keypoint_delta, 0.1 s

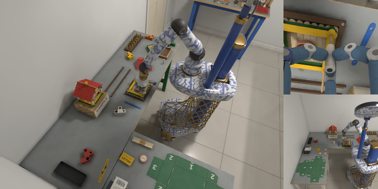R 35 1080 849, -2 100 3, -71 0 -71, 8, tips 0 -13 132, 11 5 132, -10 6 132. Base. Camera 1183, 2 80 60, 100 -3 0

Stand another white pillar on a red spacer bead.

R500523500494501494506500506t500502498i496499498m503498498 B500500500
